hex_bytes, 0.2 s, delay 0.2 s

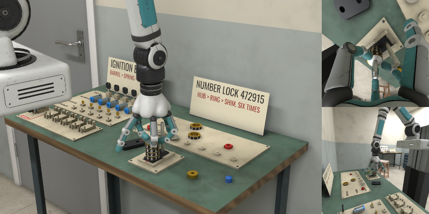R -32 535 1135, 0 100 0, 68 0 -74, 29, tips 0 -24 133, 94 -31 142, 14 18 133, -13 17 133, -94 -31 143. Base. Camera 593, -1 35 94, 100 1 0

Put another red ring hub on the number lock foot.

8047FF757800800800BCB8007D17FC8777DD7B781F8247FF7DD83B8017807DC7B3800800800
